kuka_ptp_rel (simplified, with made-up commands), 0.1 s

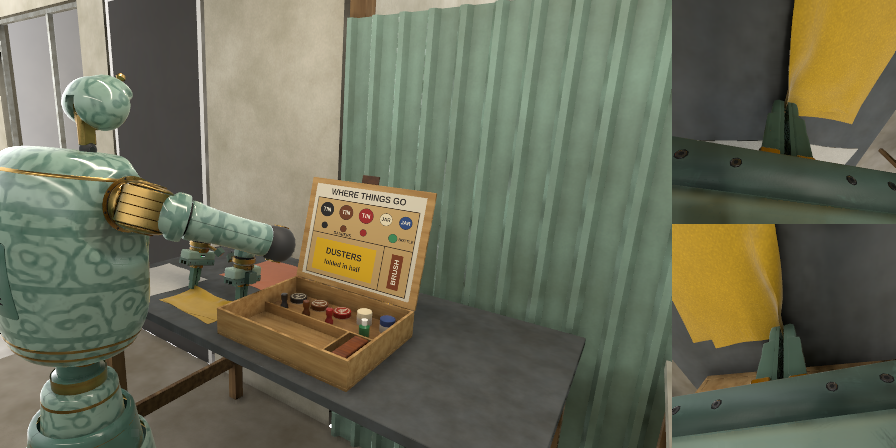R joints 76 28 -92 95 106 -99 8, 434 -113 21, -13 -1 -99, 99 1 -13, 3. L joints 80 29 -97 90 117 -97 2, 434 127 23, -25 -1 -97, -97 -2 25, 3. Torso joints 321. Base. Camera -423 -1101 599, 78 58 -23, 60 -80 4

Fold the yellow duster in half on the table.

R: PTP_REL {A1 -0.38, A2 0.58, A3 -0.35, A4 2.05, A5 -3.46, A6 0.81, A7 1.59}
R: GRIP(0.5)
L: GRIP(0.2)
